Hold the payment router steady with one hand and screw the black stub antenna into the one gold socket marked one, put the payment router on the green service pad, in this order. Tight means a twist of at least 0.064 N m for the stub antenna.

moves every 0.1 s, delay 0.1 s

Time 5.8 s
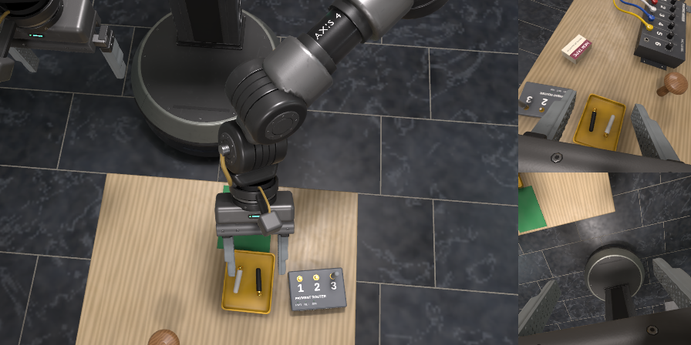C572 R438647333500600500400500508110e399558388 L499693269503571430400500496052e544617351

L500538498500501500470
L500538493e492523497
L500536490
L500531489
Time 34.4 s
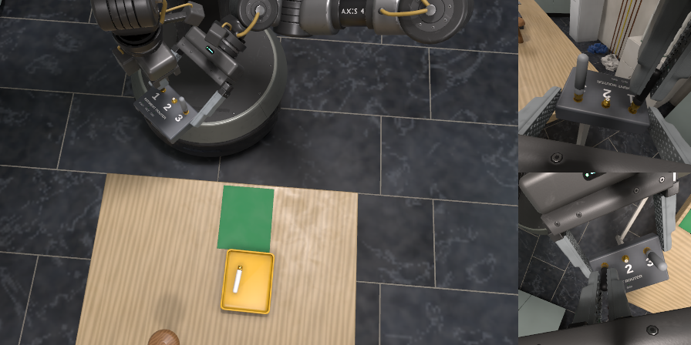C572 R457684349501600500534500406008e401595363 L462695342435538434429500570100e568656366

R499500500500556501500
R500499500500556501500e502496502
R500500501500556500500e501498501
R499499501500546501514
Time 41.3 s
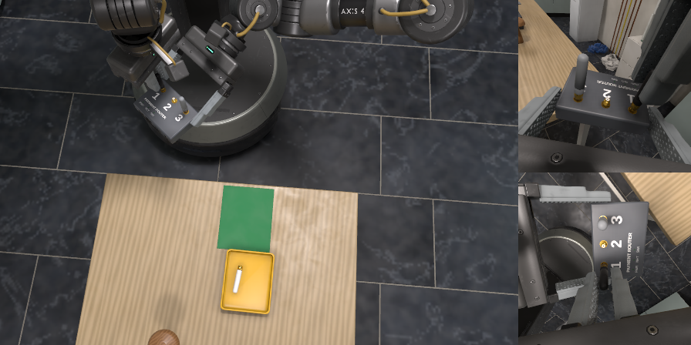C572 R457685349500600500445500416016e400596363 L462695342435538434429500570100e568656365

R500499501500468500500
R500500500500452500500e505488505
R501500500500445500500
R500500501500445500500
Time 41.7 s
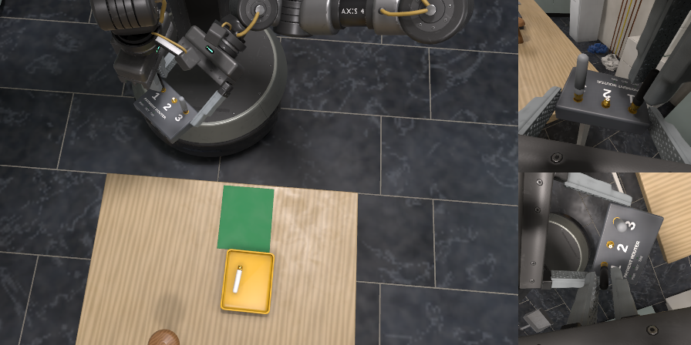C572 R457684349500600500501500400016e402592365 L462694342435538434429500570100e568656366

R500500501500446500500
R500499500500445500500e506486507
R500499500500445500500
R500499500500445500500
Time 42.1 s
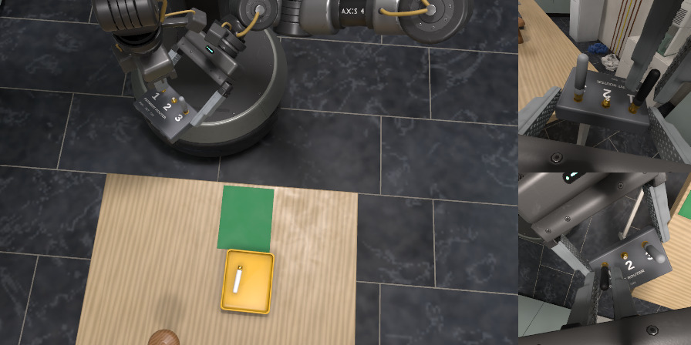C572 R457684349500600500564500423016e404587367 L462694342435538434429500570100e568656366

R500500501500445500500
R500500500500446499500e506487508
R500500500500444499500
R500499500500444500500
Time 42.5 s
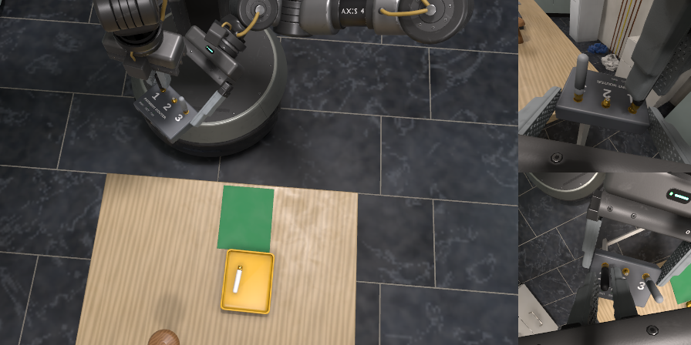C572 R457685349500600500600500502016e407582370 L462695342435538434429500570100e568656365

R500499501500445500500e504494504
R500500501500445500500
R499500500500446500500e500499500
R500500500500445500500
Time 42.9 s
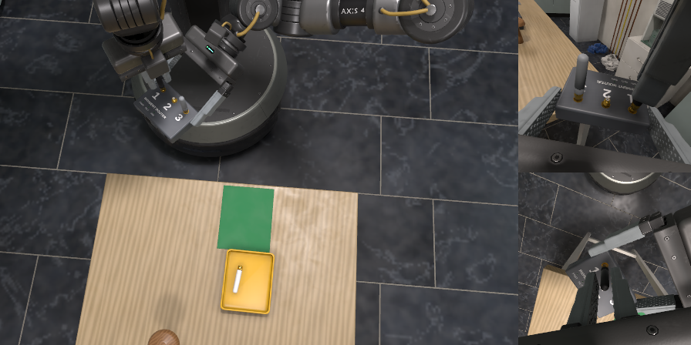C572 R457684349500600500569500573016e408580372 L462694342435538434429500570100e568656366

R500500500500445500500e497503498
R500499500500445500500
R500499500501445500500e498501499
R500500500500445500500e499500499
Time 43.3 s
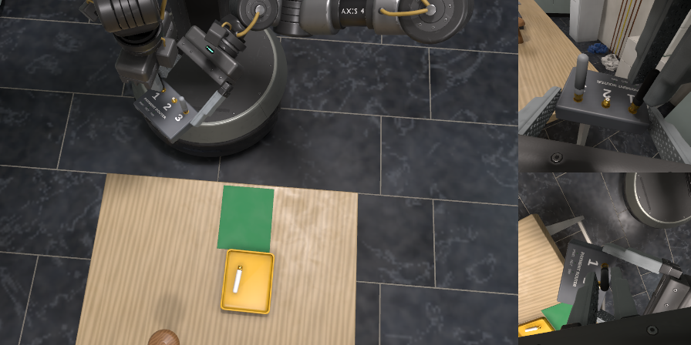C572 R457684349500600500506500600016e408580372 L462695342435538434429500570100e568656366

R500501501500445500500e498502498
R499500500500455500500
R500499500501476500500
hold
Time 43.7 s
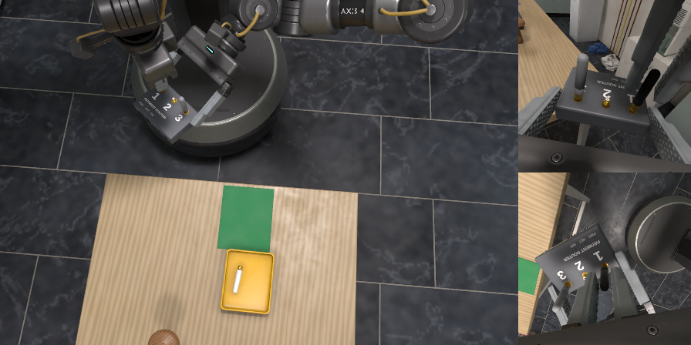C572 R457684349500600500441500581016e408580371 L462695342435538434429500570100e568656366

R500500501500499500500
hold
hold
R500500500500501500484
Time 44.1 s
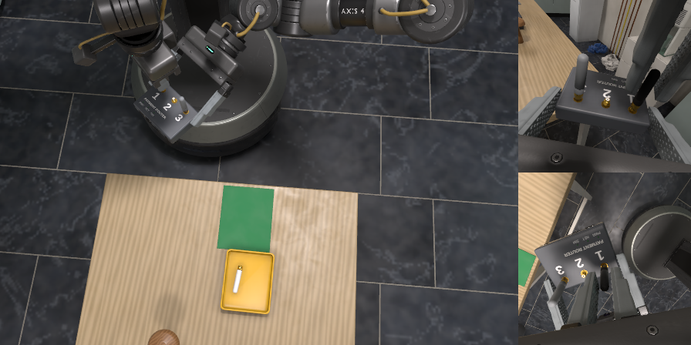C572 R457684349500600500439500579016e408580372 L462694342435538434429500570100e568656366

hold
R500500500500500500500
hold
R500500500500505500500
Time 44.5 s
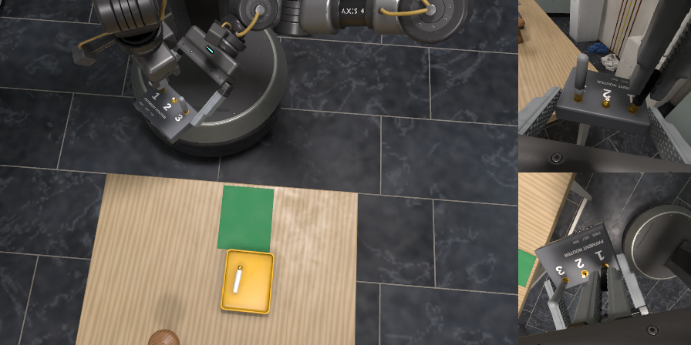C572 R457685349500600500439500580008e408580371 L462695342435538434429500570100e568656366

R500500501500516500500
R500500501500530500500
R500500500500545500500
R500500500500554500500
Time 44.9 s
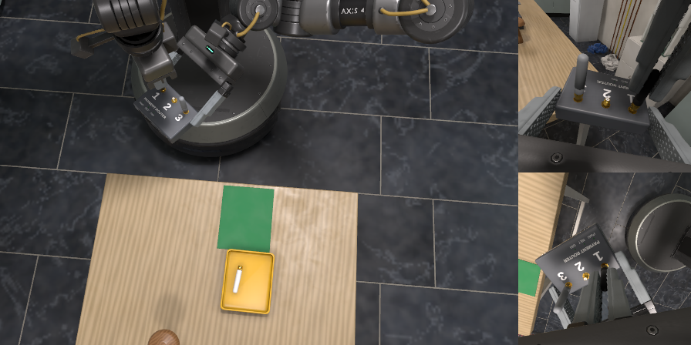C572 R457684349500600500466500594008e406583370 L462694343435538434429500570100e568656366

R499500500500557500500
R500500500500557500500
R500500500500557500500
R500500500500558500500e496510495
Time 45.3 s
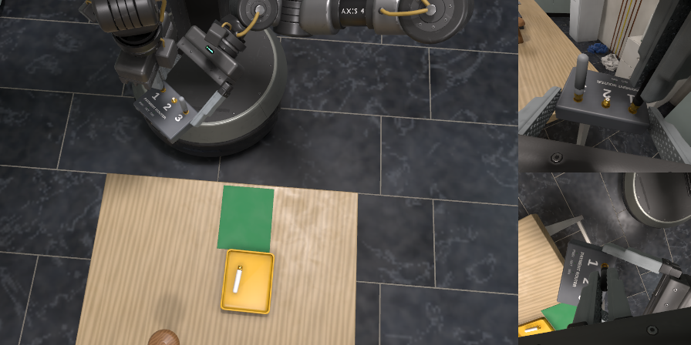C572 R457685349500600501546500589008e403588366 L462694342435538434429500570100e568656365

R500500500500557500500
R500500500500558501500
R500500500500558501500
R500500500499557500500
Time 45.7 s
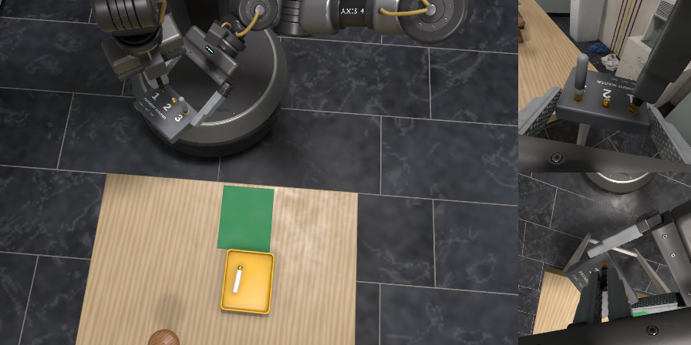C572 R457685349500600501599500516008e402593364 L462694342435538434429500570100e568656365

R499500500499557500500e498504498
R499500500500558500500e501500500
R499499500500558501500e501500500
R500500500500557501500e502500500
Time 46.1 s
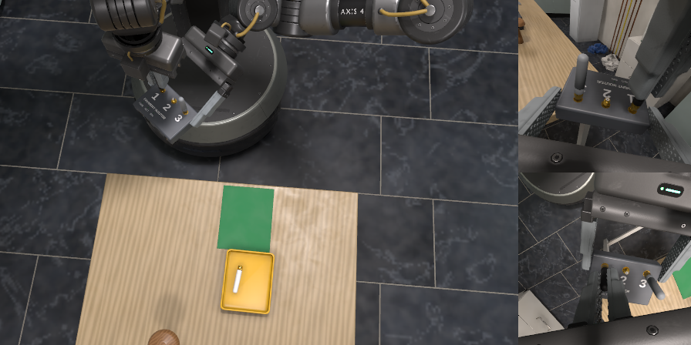C572 R457685349500600500578500437008e401595363 L462694342435538434429500570100e568656365

R500500500500557501500e500500500
R499500500500557501500e501498501
R499500500500558500500
R499499500500557501500e501498501
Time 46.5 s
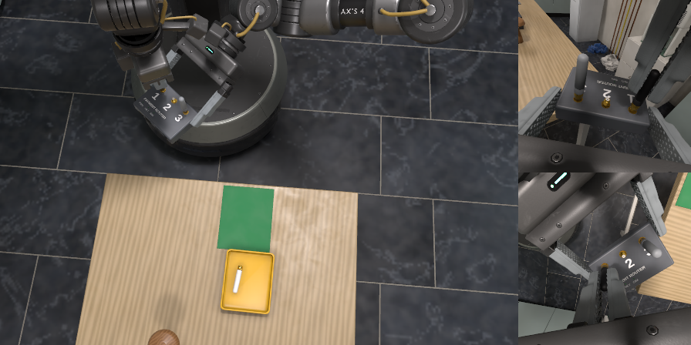C572 R458685349500600500517500401008e400596363 L462694342435538434429500570100e568656365

R499500500500557501500e502498501
R499499501500547501514
R500500501500526500508
R499500500500508500500
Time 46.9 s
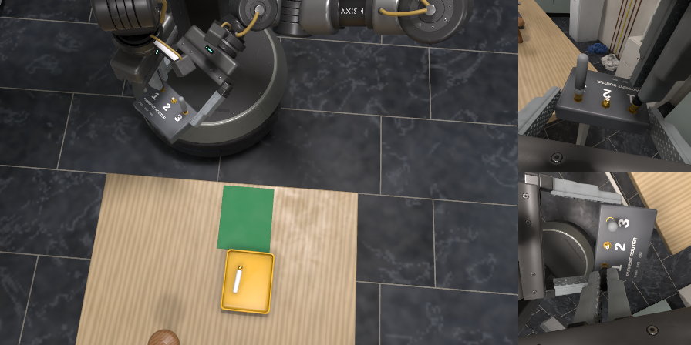C572 R457685349500600500447500415018e400596363 L462695343435538434429500570100e568656366

hold
R500499501500490500500
R501499501500469500500
R500500501500452500500
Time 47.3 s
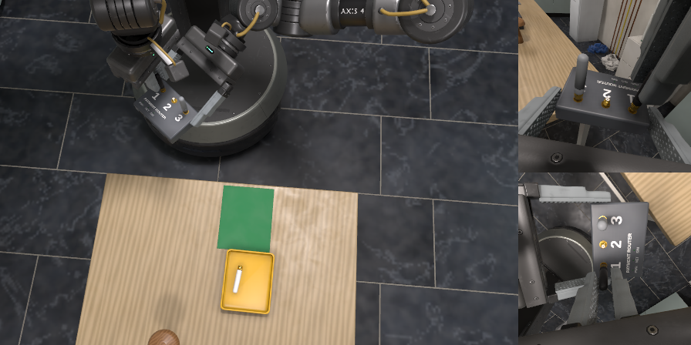C572 R457685349500600500454500411016e401595363 L462694342435538434429500570100e568656366

R500500500500445500500e505486506
R500500500500444500500
R500499500500444500500
R500500501500445500500
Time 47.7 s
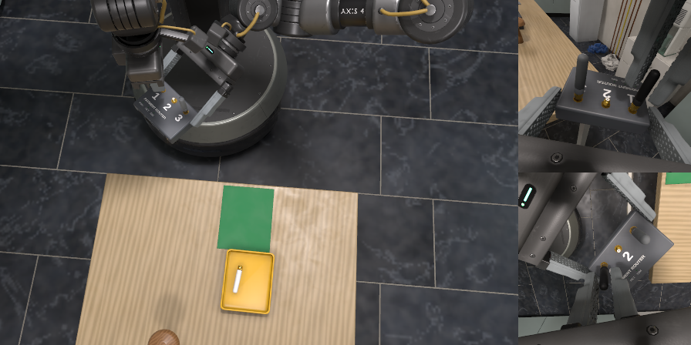C572 R457685349500600500530500405016e402590365 L462694342435538434429500570100e568656366

R500499500500445500500e506487507
R500500500500445500500
R500499500500445500500
R500500501500445500500e506488507
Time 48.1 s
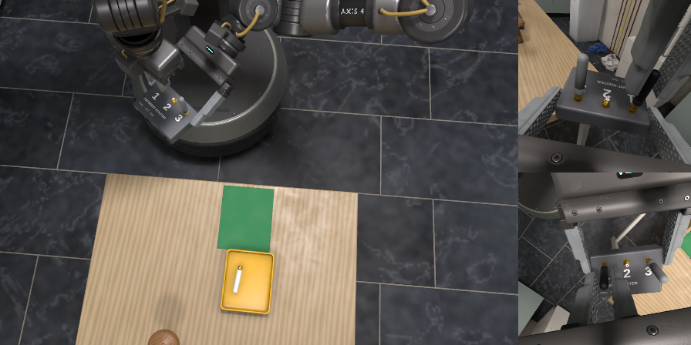C572 R457685349500600500589500454016e405586368 L462694342435538434429500570100e568656366

R500500501500445499500
R500499500500444499500
R499499500500445500500
R499500500500445500500e504494504
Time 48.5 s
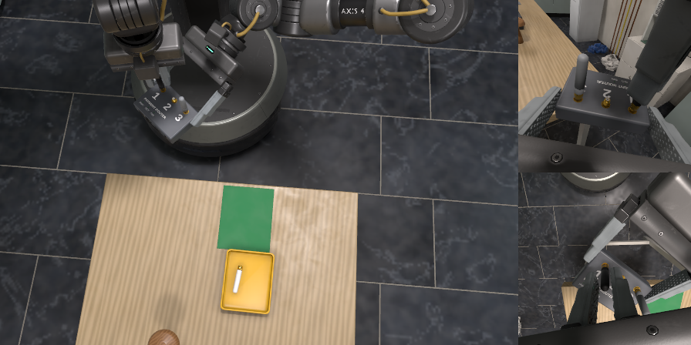C572 R457684349500600500595500531016e407581371 L462694342435538434429500570100e568656366

R500500501500445500500e500500500
R500500500500445500500
R500500500500445500500e500500500
R500500500500445500500
